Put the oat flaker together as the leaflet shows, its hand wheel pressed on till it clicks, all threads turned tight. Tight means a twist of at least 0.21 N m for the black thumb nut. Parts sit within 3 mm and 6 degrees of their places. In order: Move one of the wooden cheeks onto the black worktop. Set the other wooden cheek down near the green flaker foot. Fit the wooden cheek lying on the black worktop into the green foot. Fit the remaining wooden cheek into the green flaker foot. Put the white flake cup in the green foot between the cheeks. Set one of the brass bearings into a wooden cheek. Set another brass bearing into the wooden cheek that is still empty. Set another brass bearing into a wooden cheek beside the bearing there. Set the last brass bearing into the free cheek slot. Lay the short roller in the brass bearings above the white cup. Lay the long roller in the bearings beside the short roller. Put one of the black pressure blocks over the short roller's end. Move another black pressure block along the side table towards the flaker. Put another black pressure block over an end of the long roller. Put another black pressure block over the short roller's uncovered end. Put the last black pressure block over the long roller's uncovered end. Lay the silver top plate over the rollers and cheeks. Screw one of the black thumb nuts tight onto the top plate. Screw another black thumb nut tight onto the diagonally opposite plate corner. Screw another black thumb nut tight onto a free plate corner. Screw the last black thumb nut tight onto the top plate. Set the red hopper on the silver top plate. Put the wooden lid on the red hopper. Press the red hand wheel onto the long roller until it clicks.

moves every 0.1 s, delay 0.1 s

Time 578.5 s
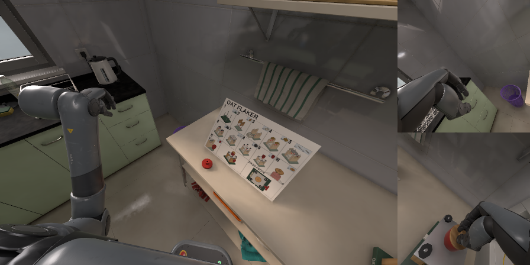C547 R656609230501600503569498572008t516532624i524554625m506559625r486543557e572601168 L416584355496594534511534407014t516469623i525438624m506438624r487460566e426619265

Rt500498500i500503500m500502500
Rt501493500i501514500m500507500r500499504
Ri501512499r500499505
Rt501494500i501507499m500503500r500499505
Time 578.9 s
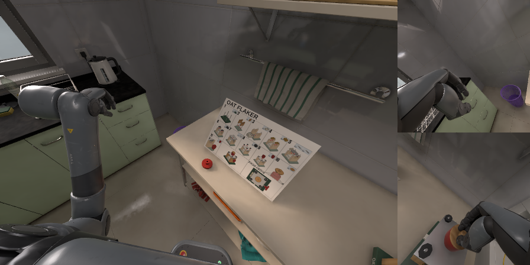C547 R656609230501600503569498572018t517528624i525563625m506564625r487542559e572601168 L416584355496594534511534407014t516469623i525438624m506438624r487460566e425619265

Ri500500499r500499505
R500488500t500501500i500499500r500498505
R500467500t500506499m500498499
R500464500t501515497i500496499m500495498r500500499
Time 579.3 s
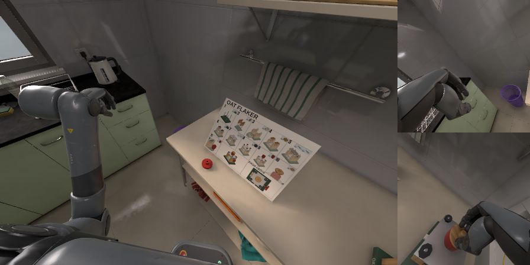C547 R656606230500600503569498572023t517526624i525566624m506565625r487540565e575599167 L416584355496594534511534407014t516469623i525438624m506438624r487460566e425619265

R500480500t502521494i499492498m500491497r500500497
Rt500499500i500500501m500500501r500500501
Rt499490503m500505502
hold
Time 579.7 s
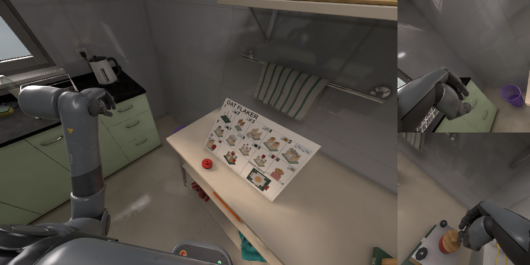C547 R656598230501600502569498572007t518538621i525562624m506560623r487540565e578597167 L416584355496594534511534407014t516469623i525438624m506438624r487460566e425619265

B500500498
B500500492
B500500482
B500500471
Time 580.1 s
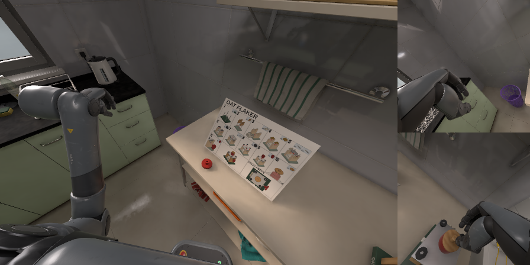C547 R656598230501600503569498572020t517529624i525565625m506565625r487540566e578597166 L416584355496594534511534407014t516469623i525438624m506438624r487460566e426619266

R500500498 L501500500 B500500461
L502500500 B500500453
B500500446
B500500440
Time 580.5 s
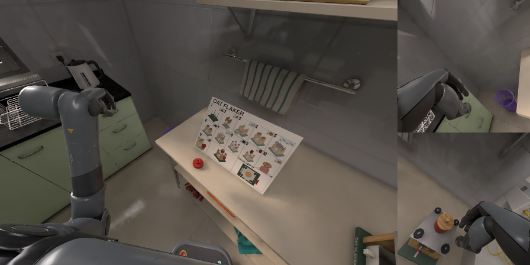C547 R656598230501600502569498572020t517528624i525565625m506565625r487540566e577597165 L417584355496594534511534407014t516469623i525438624m506438624r487460566e427619266

L500500501 B500500433
R501500499 B500500428
L501499500 B500500423
R500500499 B500500420
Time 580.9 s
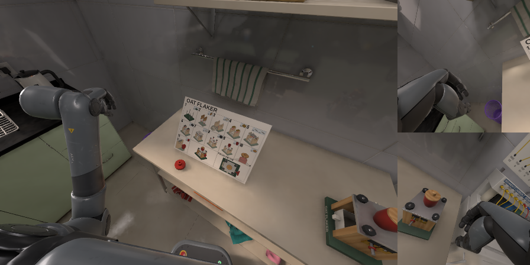C547 R656598230501600502569498572020t517528624i525565625m506565625r487540566e576597164 L417584356496594534511534407014t516469623i525438624m506438624r487460566e427619267

B500500418
L500500500 B500500418
B500500417
B500500418
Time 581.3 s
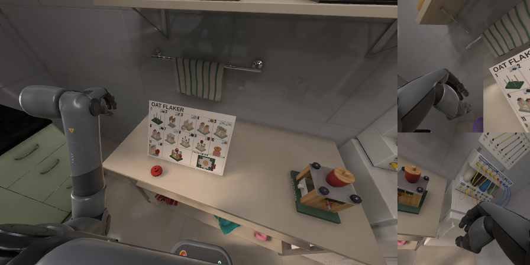C547 R656598230501600503569498572020t517528624i525565625m506565625r487540566e576597164 L417584356496594534511534407014t516469623i525438624m506438624r487460566e427619267

B500500420
B500500425
B500500430
B500500436
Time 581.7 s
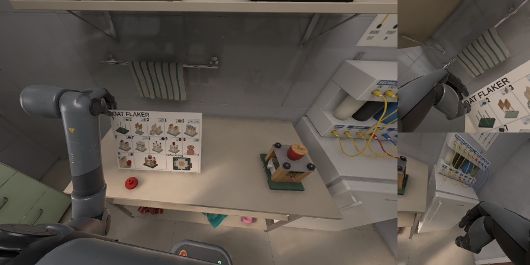C547 R656598230500600503569498572020t517528624i525565625m506565625r487540566e576597165 L417584356496594534511534407014t516469623i525438624m506438624r487460566e427619267

L499500500 B500500443
R500500501 B500500450
L499500499 B500500458
B500500467
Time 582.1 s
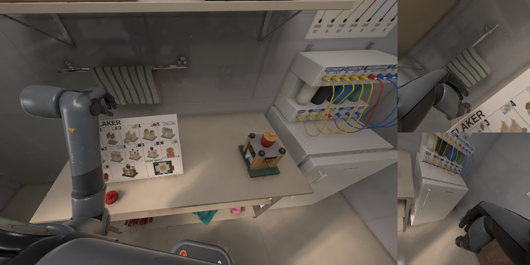C547 R656598230500600503569498572020t517528624i525565625m506565625r487540566e577597166 L417584356496594534511534407014t516469623i525438624m506438624r487460566e426619266

B500500476
R499500501 L499500500 B500500486
R499500502 L498500500
hold
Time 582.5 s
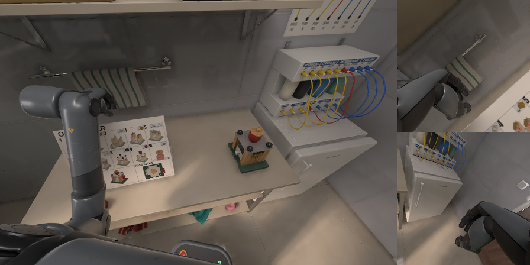C547 R656598230500600503569498572020t517528624i525565625m506565625r487540566e578597167 L417584355496594534511534407014t516469623i525438624m506438624r487460566e425619265

hold
hold
hold
L500500499t501501500i500499500m500499500
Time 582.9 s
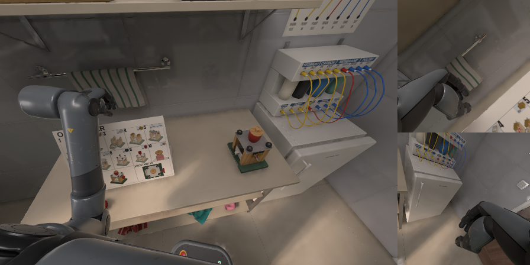C547 R656598230501600503569498572020t517528624i525565625m506565625r487540566e578597167 L416584355496594534511534407014t516469623i525438624m506438624r487460566e425619265

L497503492499504501500t501507500i501493500m500493500
L493507484497508501500t500512500i501488500m500488500
L488510474496512501500t500516500i502484500m500484500
L486513467495516502500t500518500i502483500m500483501
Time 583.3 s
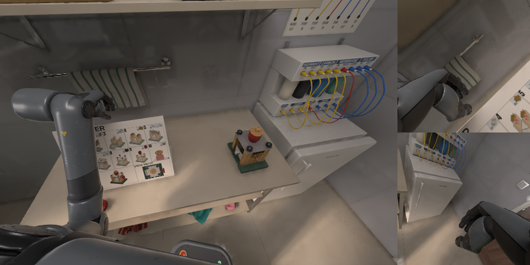C547 R656598230501600503569498572020t517528624i525565625m506565625r487540566e578597167 L415586351498595532503532405031t517477624i526429624m506429624r487460566e424620260

L485515464495518503500t500518500i502483500m500482500
L485515465494518502500t500517500i501484500m500484500
L485515465494517502500t500511500i501490500e485497471
L485515464494517502500e476492462
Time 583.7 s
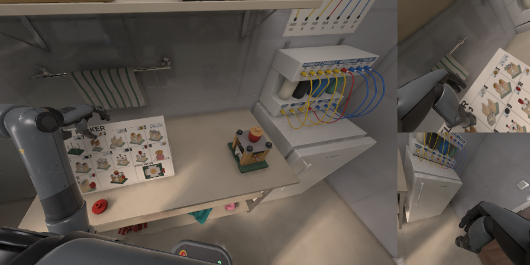C547 R656598230501600503569498572020t517528624i525565625m506565625r487540566e578597167 L409592335502597525477525406074t517498624i528408625m506408624r487460566e420621248

L485515464494518502500e473488457
L485516464494518502500e474484456
L485516464494518502500e476481456
L486516464494518502500e478478457
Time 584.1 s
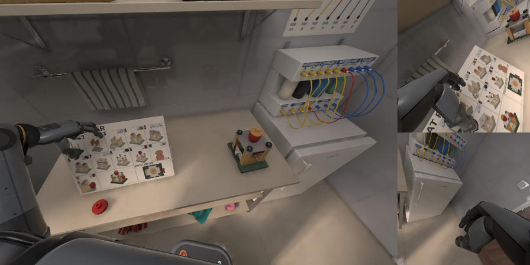C547 R656598230501600503569498572020t517528624i525565625m506565625r487540566e578597167 L402599319503599516452516414080t517502624i528405625m506405624r487460566e410615229

L486519465494518502500e480473455
L486523466494517502500e482467454
L487531469494517502500e489472461
L490539474495515502500e500486475
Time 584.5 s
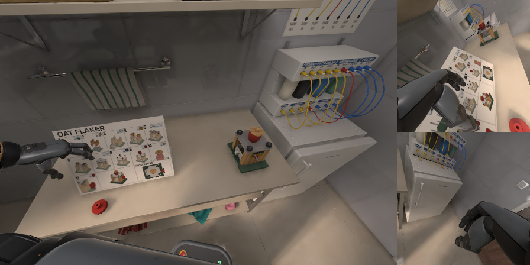C547 R656598230501600503569498572020t517528624i525565625m506565625r487540566e578597167 L396608304502600508431507428080t517502624i528405625m506405624r487460566e403603211

L493547482496512502500
L496551490496509501500
L499552496497507501500
L500552498498505501500
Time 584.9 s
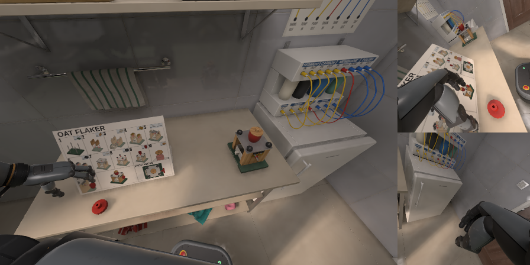C547 R656598230501600503569498572020t517528624i525565625m506565625r487540566e578597167 L394629297501600502419502441080t517502624i528405625m506405624r487460566e406603206

L500541499499504501500
L500529500
L501515501500501501500
L501505500
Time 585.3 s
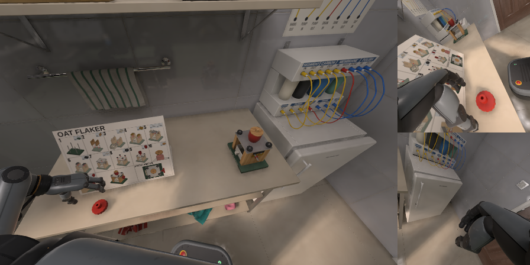C547 R656598230501600503569498572020t517528624i525565625m506565625r487540566e578597167 L394645296500600500417500445080t517502624i528405625m506405624r487460566e408605207

hold
hold
hold
L506507491500500499500t500496500i499506500m500505500
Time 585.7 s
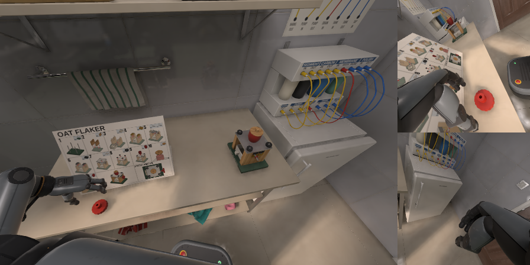C547 R656598230501600503569498572020t517528624i525565625m506565625r487540566e578597167 L394645297500600500417500445080t517502624i528405625m506405624r487460566e408605206

L513515483
L513519484t500496500i499505500m500505500
L509521488t500496500i499505500m500505500
L505522494t500496500i499505500m500505500
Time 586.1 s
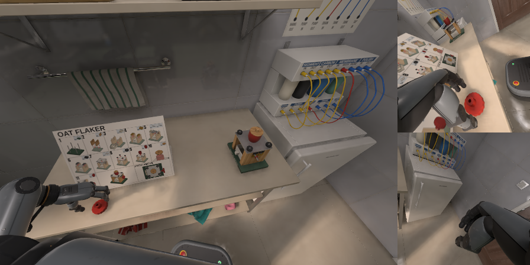C547 R656598230501600503569498572020t517528624i525565625m506565625r487540566e578597167 L398653291500600500417500445069t517497624i527412625m506411624r487460566e414605201

L501522498t500496500i499505500m500505500
L500514501t500496500i499505500m500505500
Lt500496500i500505500m500505500
Lt500496500i500505500m500505500
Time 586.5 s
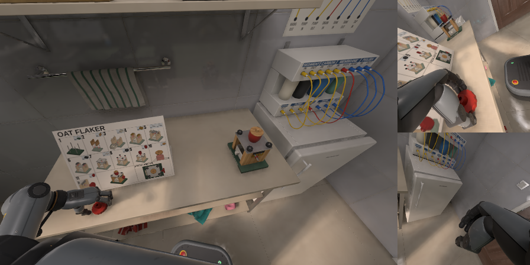C547 R656598230501600503569498572020t517528624i525565625m506565625r487540566e578597167 L399659290501600500417500445057t517492624i527419625m506418624r487460566e415606201

Lt500496500i500505500m500505500
Lt500496500i500505500m500505500
Li500502500m500501500
Lt501484499i500506499m500506499r500499498
Lt502473496i499511498m500511497r500500497
Lt502470495i499514498m500513497
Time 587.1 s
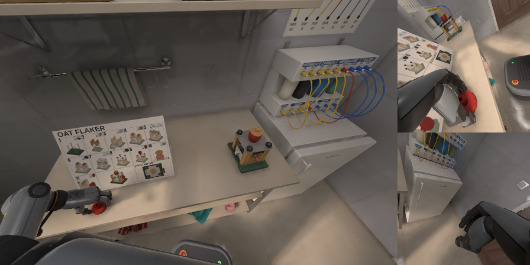C547 R656598230501600503569498572020t517528624i525565625m506565625r487540566e578597167 L399659290500600500417500445051t517489624i526422625m506421625r487459565e415606201

Lt502470494i499516497m500516496r500500497
Lr500500497
Li499516497r500500497
Lr500500497
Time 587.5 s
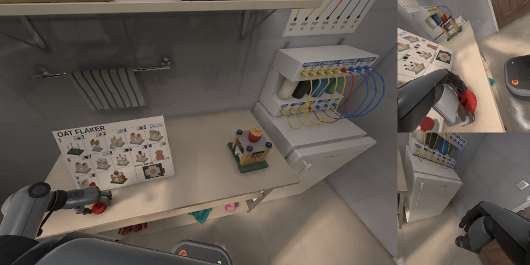C547 R656598230501600503569498572020t517528624i525565625m506565625r487540566e578597167 L399659290500600500417500445049t516488624i526423625m506422624r487460561e415606201

R499500501500500501500t500498500i500502500m500502500 L500498500
R495502507500501504500t500493500i501507500m500507500 L503489500r500499497
R490504514499502508500t500488500i501512500m500512500 L509481502498499499500
R484506522498503513500t500484500i502516500m500516500 L525480506494496497500
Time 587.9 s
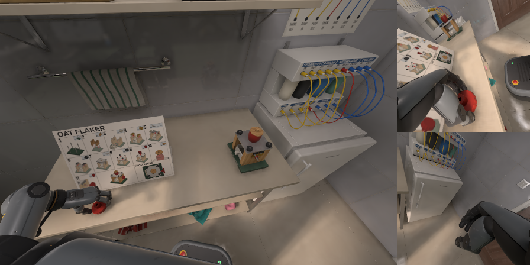C547 R654599232496600502570501571028t517524624i526569625m506569625r487540566e580597167 L400656290501600500417500445049t516488624i526423625m506422624r487459558e415605200

R480508529498504516500t500482500i502517500m500517500 L541483511490493495500t503470494r500499499e503507507
R478509532497504518500t500482500i502518500m500518500 L550484513488492495500e504510510
R477510533497504519500t500487500 L551485513488492495500
R477510532498504519500 L550486512488492494500
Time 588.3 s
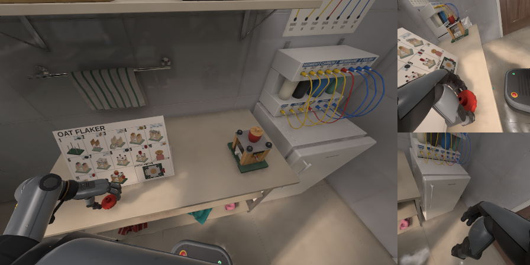C547 R644602244473596499571521567071t517503624i528591625m506591625r487540566e589595171 L418648294508599485422497437049t516488624i526423625m506422624r487458557e415608204

R476510531498504519500e521493508 L550486512488491493500
R476510531498504518500e521486504 L550485512488491494500
R476510531498504518500e519492508 L551485511488492494500
R475510530498504519500e517496511 L550486511489492494500
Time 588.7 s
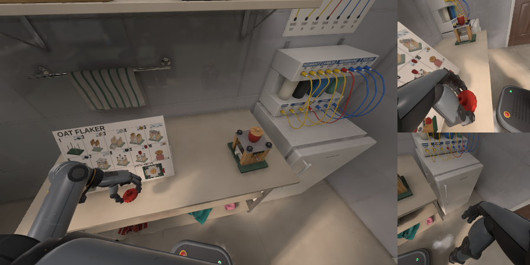C547 R633606258447585498566543562080t517499624i528595625m506595625r487540566e598592174 L440642299519593469430491429049t516488624i526423625m506422624r487458557e416613213

R474510530498505519500e517491508 L551486512489491494500
R473511529498505518500e514494508 L550486512488491494500
R470511527498504518500e510503512 L550486511488492493500
R467510526498504518500e506509514 L549487512488492493500
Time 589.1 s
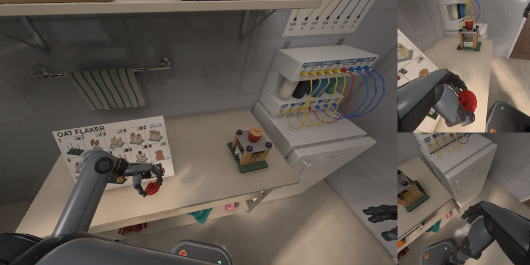C547 R620610270425567499555562556080t517499624i528595625m506595625r487540566e604590179 L462636304532584457438484423049t516488624i526423625m506422624r487458557e420619224

R466511525498505518500e503511513 L549487512488492494500
R463511524498505519500 L550486511488491494500
R460511523498504519500 L550486511489491494500
R457511521498504518500 L551486511489491494500
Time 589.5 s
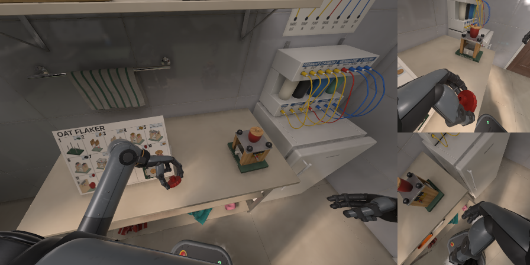C547 R604614281410543502539578550080t517499624i528595625m506595625r487540566e605595184 L484629308545572447446475420049t516488624i526423625m506422624r487458557e428624236

R455511519498505518500 L550487511488492494500e519505524
R452511517498505518500 L550487511488492494500e515503525
R450512516498504518500 L548487510489492494500t504470494r500499500e510501524
R449512515498504518500 L539489508491493495500e504500520
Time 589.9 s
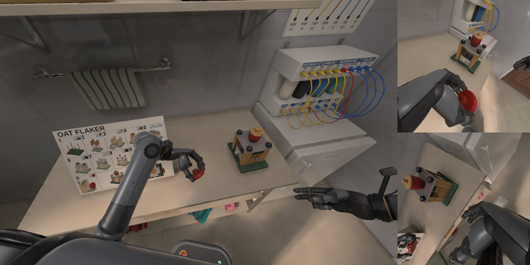C547 R584618289402518507519587545080t517499624i528595625m506595625r487540566e600603187 L506623313557558441452465419049t516488624i526423625m506422624r487458557e435626247

R449511515498505518500 L527493506494494496500e504500514
R449511514498505517500 L513496503497497498500e504500505
R448511514498504517500 Le502500501
R447511515498504518500 L500500500
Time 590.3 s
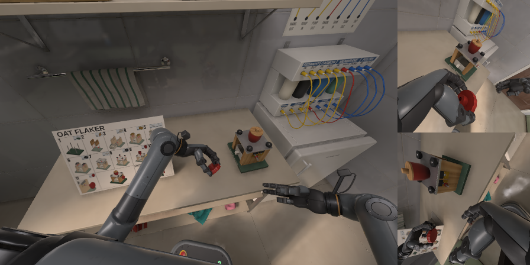C547 R561622296401491513497591541080t517499624i528595625m506595625r487540566e591610189 L517620315563550440456460420049t517488624i526423625m506422624r486457557e436625251

R448512515498505518500
R448511515497505518500
R449511514497504517500
R458509511498503513500
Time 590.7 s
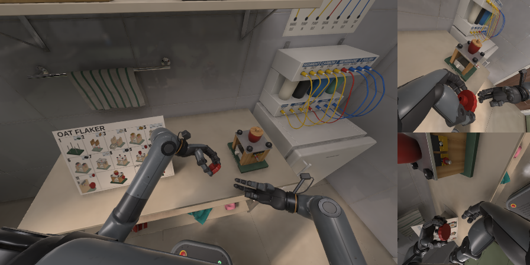C547 R539626303408465520474589539080t517499624i528595625m506595625r487540566e579617192 L517620315563550440456460420049t517488624i526423625m506422624r486457557e436625251

R471507508499503509500
R485504504499502505500
hold
hold
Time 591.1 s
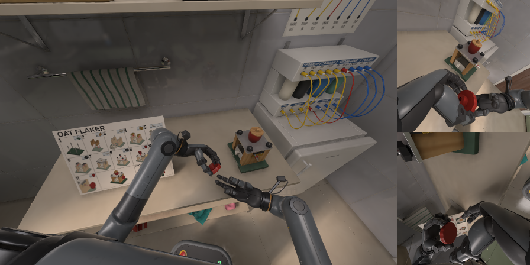C547 R528628306414454523465585538080t517499624i528595625m506595625r487540566e574619193 L517620315563550441456460420049t517488624i526423625m506422624r486457557e437625251

hold
hold
hold
Re507498500
